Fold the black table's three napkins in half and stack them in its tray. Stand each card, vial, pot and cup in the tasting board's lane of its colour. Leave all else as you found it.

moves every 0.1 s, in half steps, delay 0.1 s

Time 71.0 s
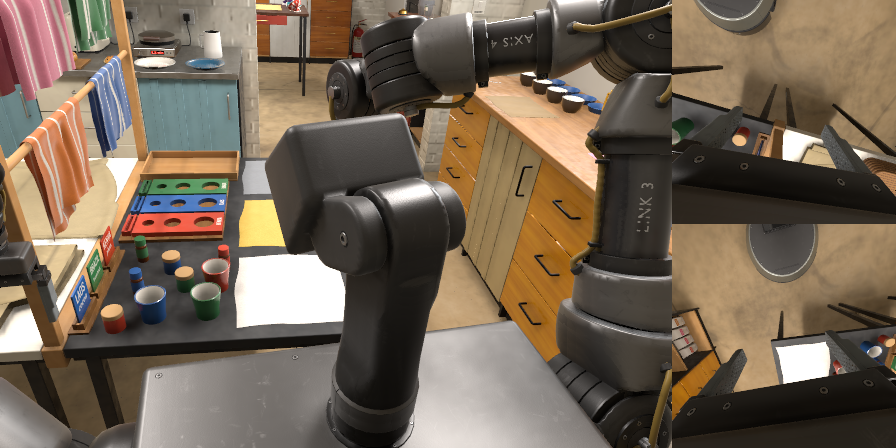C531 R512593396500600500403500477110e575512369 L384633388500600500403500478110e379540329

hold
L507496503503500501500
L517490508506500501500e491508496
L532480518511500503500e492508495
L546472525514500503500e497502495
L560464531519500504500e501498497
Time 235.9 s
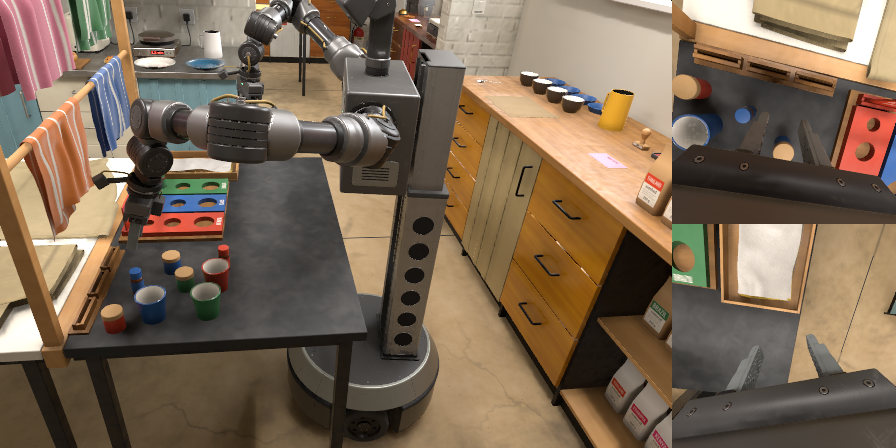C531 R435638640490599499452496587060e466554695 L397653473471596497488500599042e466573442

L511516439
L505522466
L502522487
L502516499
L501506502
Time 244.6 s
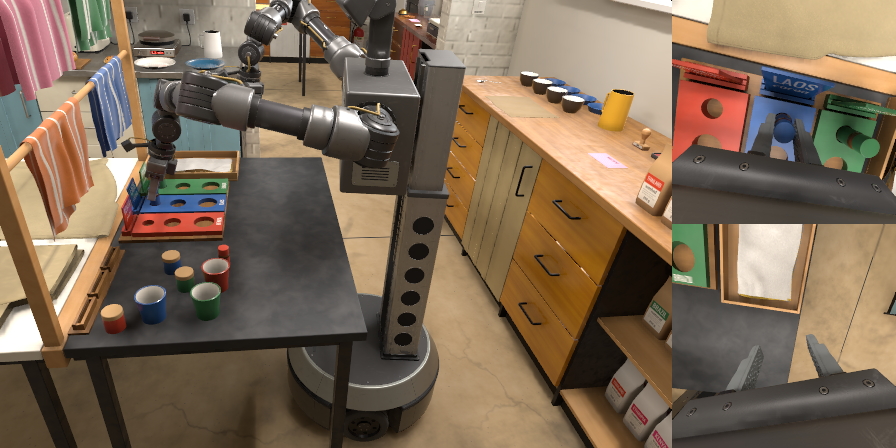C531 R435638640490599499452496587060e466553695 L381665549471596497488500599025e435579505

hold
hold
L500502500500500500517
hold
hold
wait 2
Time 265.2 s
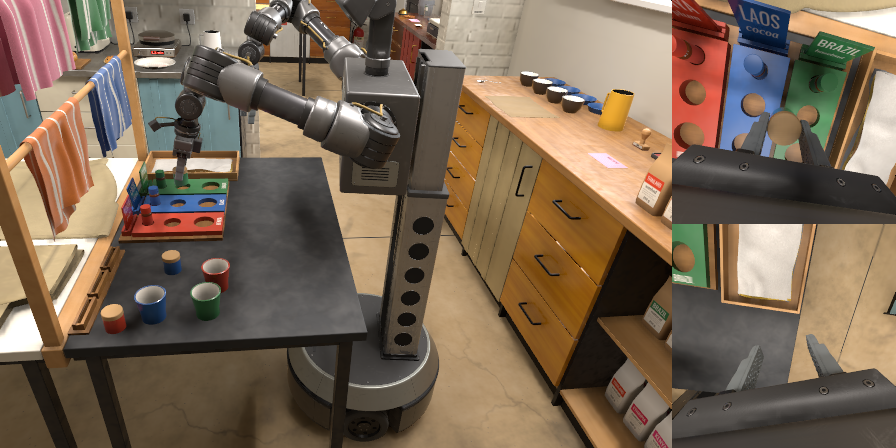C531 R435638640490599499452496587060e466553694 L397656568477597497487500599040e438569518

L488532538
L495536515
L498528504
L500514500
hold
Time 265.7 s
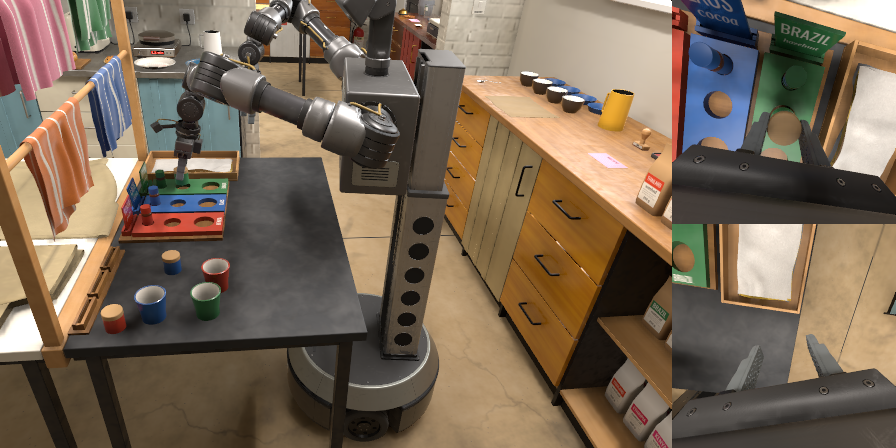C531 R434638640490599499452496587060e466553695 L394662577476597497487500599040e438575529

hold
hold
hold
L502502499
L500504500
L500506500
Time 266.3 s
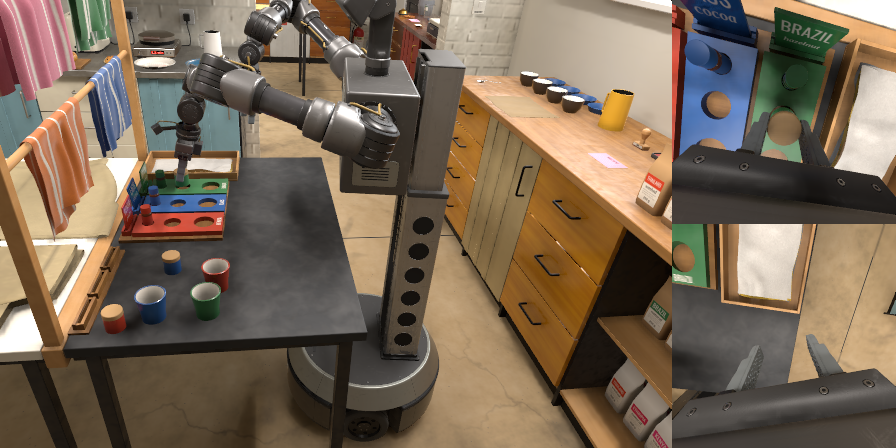C531 R435638640490599499452496587060e466553695 L394663577476597497487500599040e438575529

L500508500
L500508500
L500508500
L500508500
L502508499
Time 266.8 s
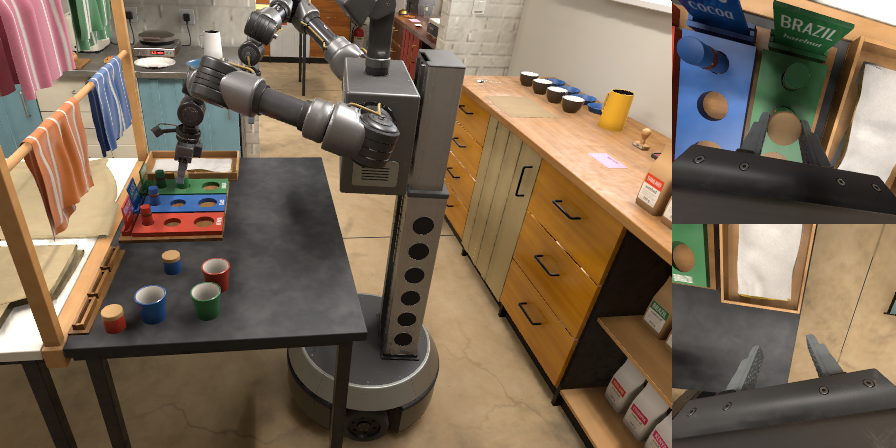C531 R435638640490599499452496587060e466553695 L394665577476597497487500599040e437577529

L502508499
L502508499
L500508500
L500508500
L500506500
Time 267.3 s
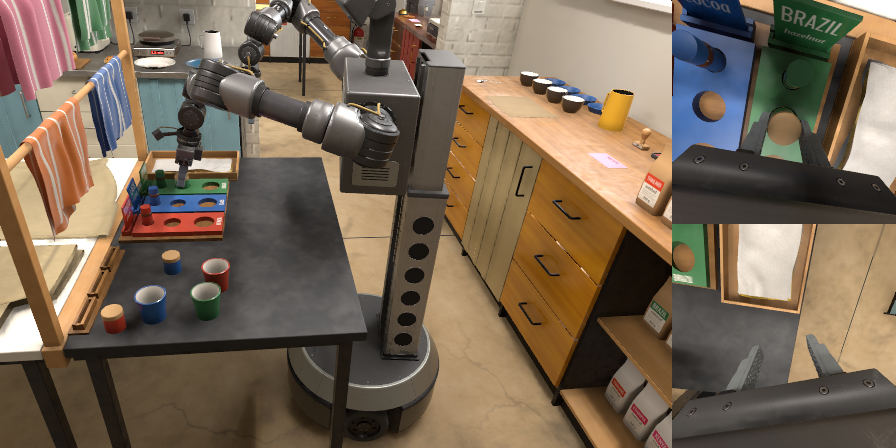C531 R435638640490599499452496587060e466553695 L394668577476597497487500599040e437578529

L500504500
hold
hold
L502502499500500500516
hold
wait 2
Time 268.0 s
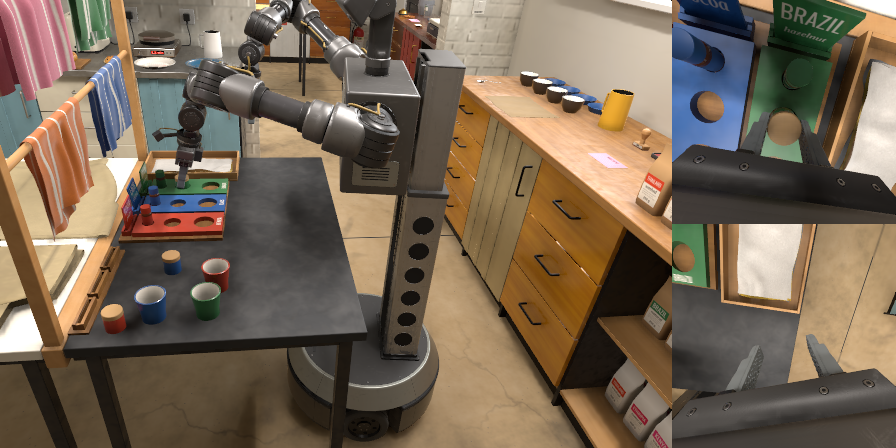C531 R435638640490599499452496587060e466553695 L394668577476597497487500599044e437579529

hold
hold
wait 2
L500484500
L500468500
L501448497
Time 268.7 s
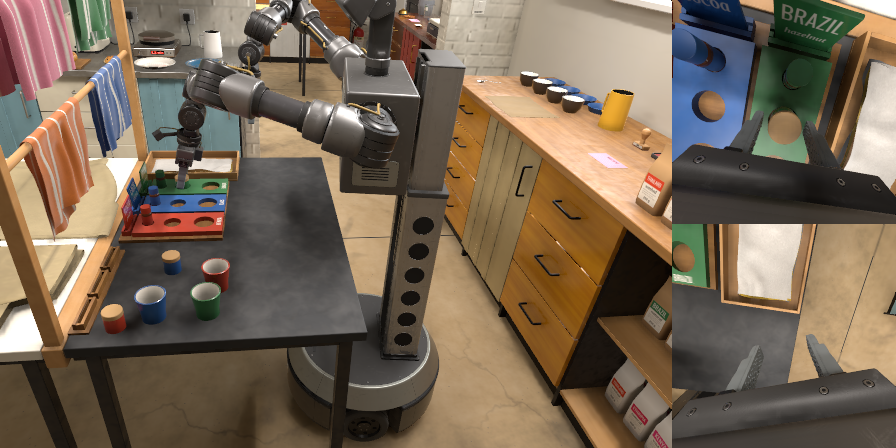C531 R434638640490599499452496587060e466553695 L394667577476597497487500599056e437579529

L503438489
L508450460
L513476430
L517494410
L517500402e501480403
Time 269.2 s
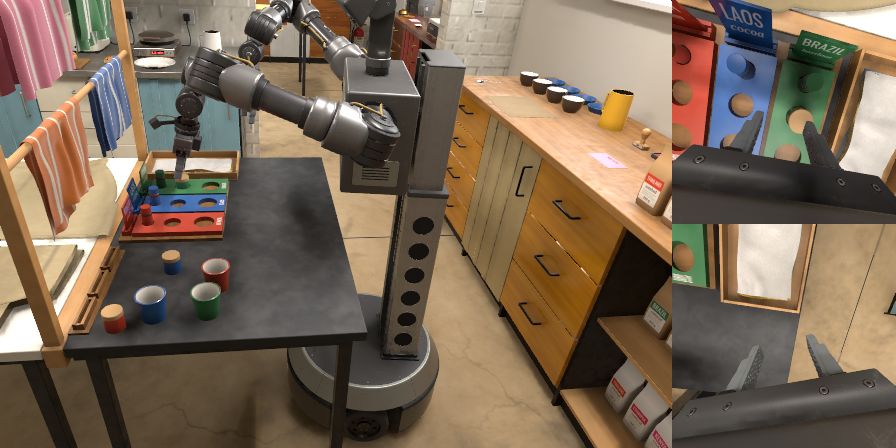C531 R435638640490599499452496587060e466554695 L396656568476597497487500599056e438570520

L519502401e505484402
L521500405
L521500402
L519502398
L519504398
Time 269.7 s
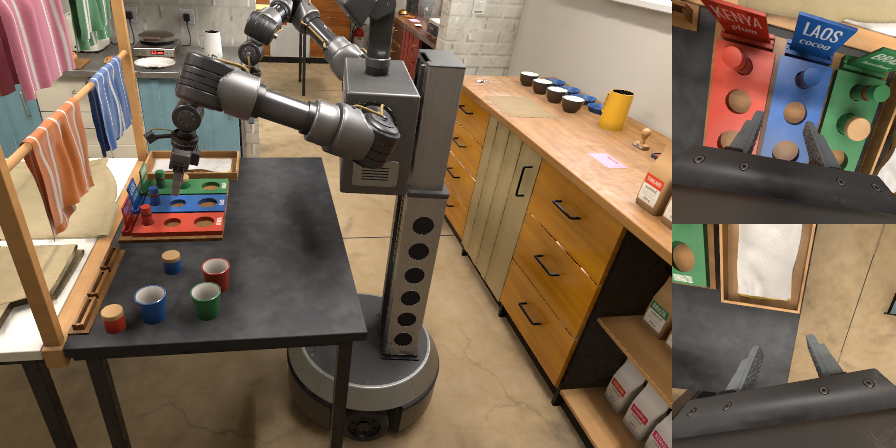C531 R435638640490599499452496587060e466554695 L401656543476597497487500599056e439567495

L519504401
L520502403e531496410
L520500403e537496411
L519500401e540500414
L520502400e545508413
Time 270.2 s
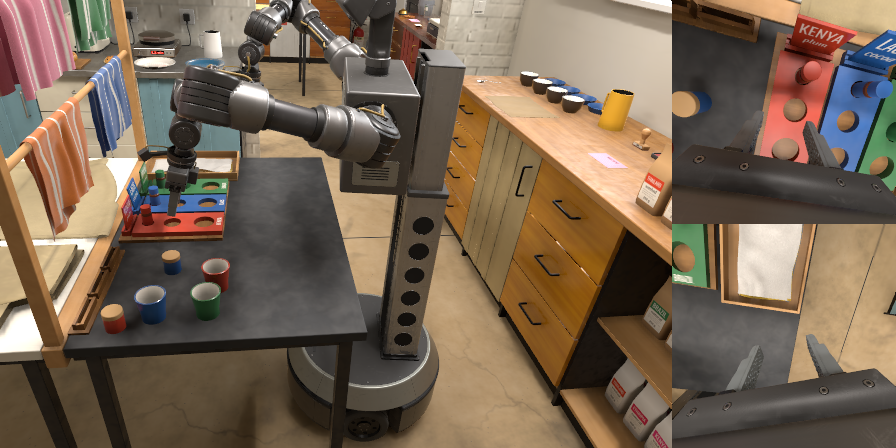C531 R435638640490599499452496587060e466553695 L406657518476597497487500599056e446567472

L519502401e549508415
L519502401e552510418
L519502401e554512424
L519504406e556514427
L515508422e547516443
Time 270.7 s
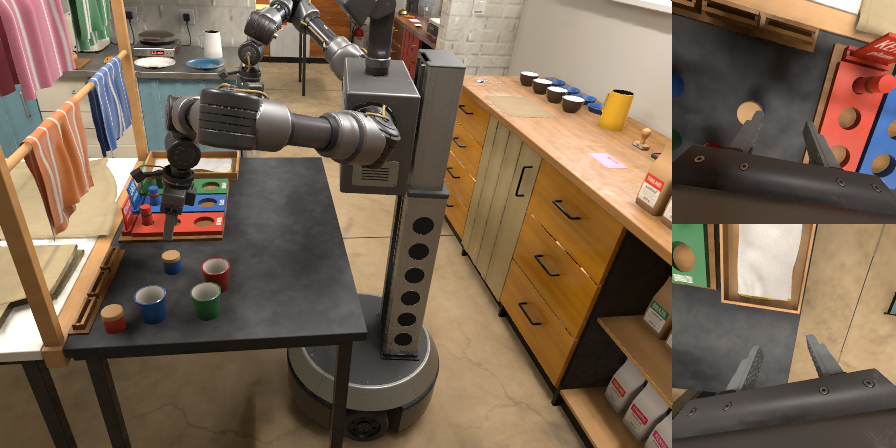C531 R435638640490599499452496587060e466553695 L411658492476597497487500599056e459570450

L512516440e535520457
L507522465e517516478
L503522486
L500514500
hold
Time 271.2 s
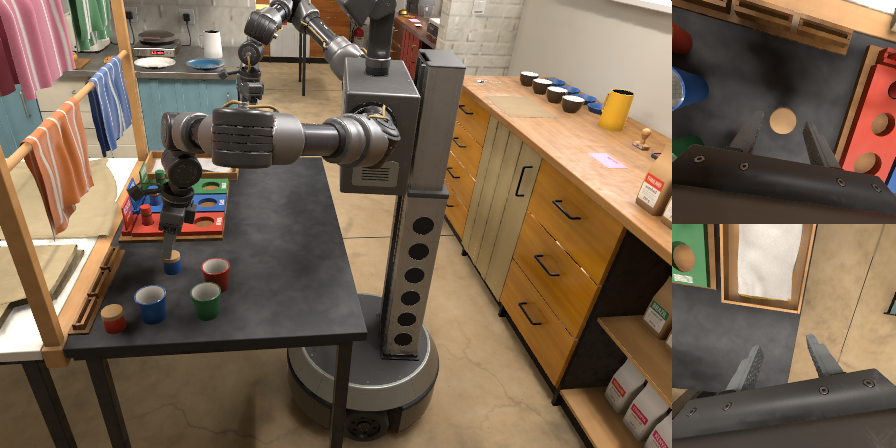C531 R435638640490599499452496587060e466553695 L413662482476597497487500599056e466574441

L500500500
hold
hold
L500506500
L500512500
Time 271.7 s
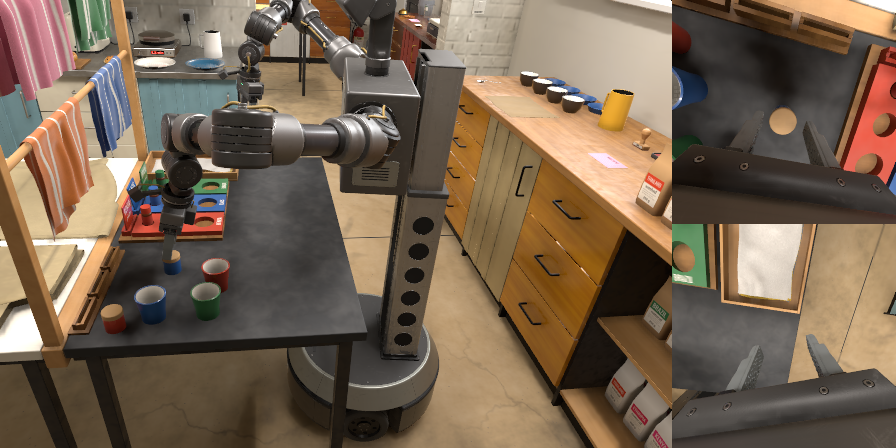C531 R435638640490599499452496587060e466553695 L413662482476597497487500599056e466574441

L500522500
L501528502
L501530502
L500528500
L500520500
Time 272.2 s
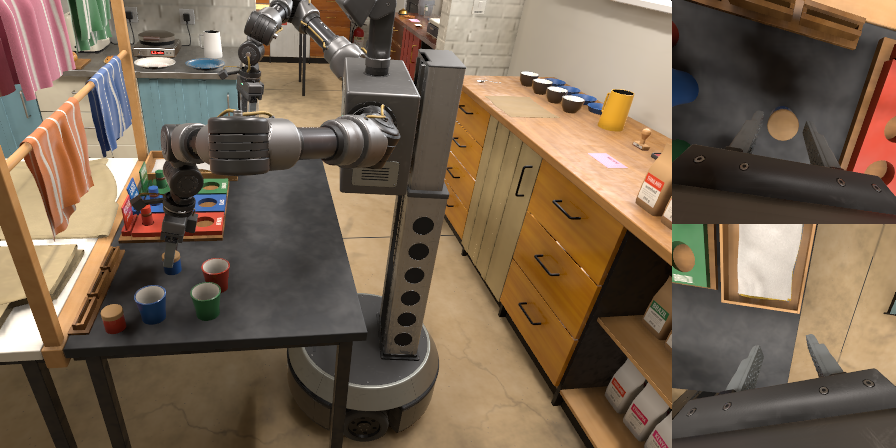C531 R435638640490599499452496587060e466553695 L413669482476597497487500599056e465577441

L500514500
hold
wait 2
L500498500500500500496
hold
hold
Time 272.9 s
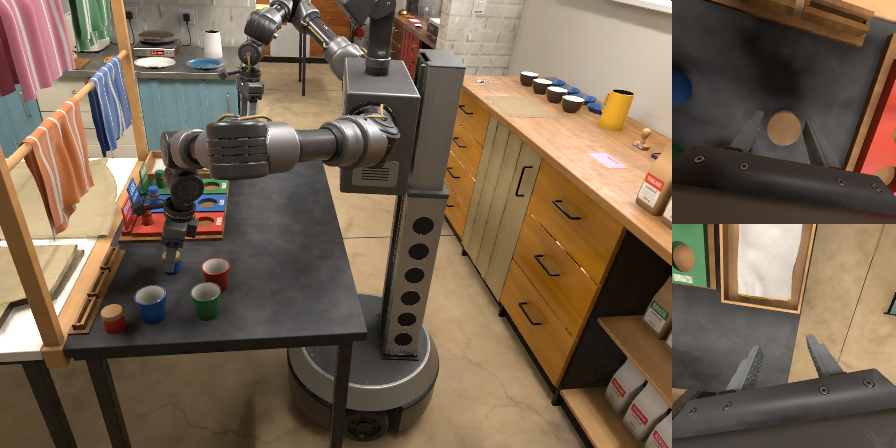C531 R435638640490599499452496587060e466553695 L413671482476597497487500599056e464579441

hold
L500500500500500500496
hold
L500500500500500500496
hold
